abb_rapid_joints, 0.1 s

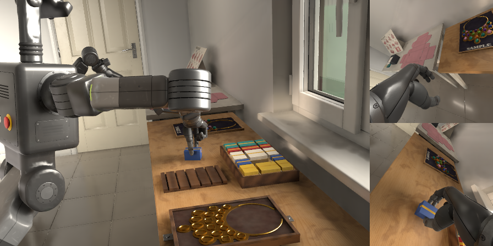R joints 106 69 -115 121 66 -39 27, 457 -234 38, 0 0 -100, 82 58 0, 36, tips 15 20 125, 24 72 125, 6 71 125, -10 40 66, -22 39 60. L joints 55 47 -19 115 49 -102 31, 516 301 172, 0 0 -100, -100 0 0, 47, tips 15 -16 125, 24 -78 125, 6 -78 126, -10 -40 66, -22 -39 59. Torso joints 191. Base. Camera -340 -1070 466, 65 71 -28, 72 -69 -8
T_ROB_R: MoveAbsJ [106.3,69.4,-115.0,121.1,66.4,-38.5,26.7], vmax, fine, tool0;
T_ROB_R: g_MoveTo 36.3;
T_ROB_R: Set_thumb [15.0,20.3,124.6];
T_ROB_R: Set_index [23.6,71.9,125.3];
T_ROB_R: Set_middle [6.3,71.1,125.2];
T_ROB_R: Set_ring [-9.9,40.2,66.4];
T_ROB_R: Set_little [-21.6,38.7,60.0];
T_ROB_L: MoveAbsJ [55.1,47.1,-19.1,115.0,48.7,-102.1,31.5], vmax, fine, tool0;
T_ROB_L: g_MoveTo 47.3;
T_ROB_L: Set_thumb [14.9,-15.8,124.7];
T_ROB_L: Set_index [23.9,-78.0,125.5];
T_ROB_L: Set_middle [5.8,-78.2,125.8];
T_ROB_L: Set_ring [-9.6,-40.5,65.6];
T_ROB_L: Set_little [-21.5,-39.5,59.1];
Set_torso [190.7];
Set_base [0.0,0.0,0.0];

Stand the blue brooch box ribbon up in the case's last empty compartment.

T_ROB_R: g_MoveTo 19.6;
T_ROB_R: Set_thumb [15.9,30.1,122.6];
T_ROB_R: Set_index [23.6,67.0,124.2];
T_ROB_R: Set_middle [6.3,68.3,124.1];
T_ROB_R: Set_ring [-9.9,40.2,63.4];
T_ROB_R: Set_little [-20.6,38.7,57.0];
T_ROB_L: Set_thumb [14.9,-15.9,124.7];
T_ROB_L: Set_index [23.8,-78.2,125.5];
T_ROB_L: Set_ring [-9.6,-40.5,65.7];
T_ROB_L: Set_little [-21.3,-39.1,58.3];
Set_base [0.0,-0.1,0.0];
